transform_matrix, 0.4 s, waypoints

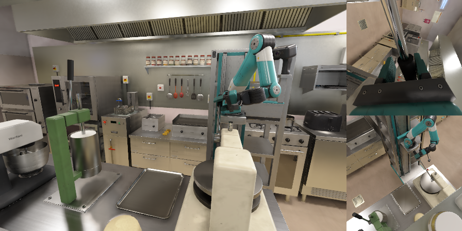R 471 -183 439, -15 -94 -30, 31 -34 89, 45. Camera 1373 -151 592, -93 -28 -24, -29 96 0
matrix: 0.939 0.310 -0.149 0.471 -0.038 -0.336 -0.941 -0.183 -0.341 0.889 -0.304 0.439; gripper: 0.045

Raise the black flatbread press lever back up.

matrix: 0.865 0.499 0.061 0.488 0.255 -0.330 -0.909 -0.183 -0.433 0.802 -0.412 0.498; gripper: 0.035
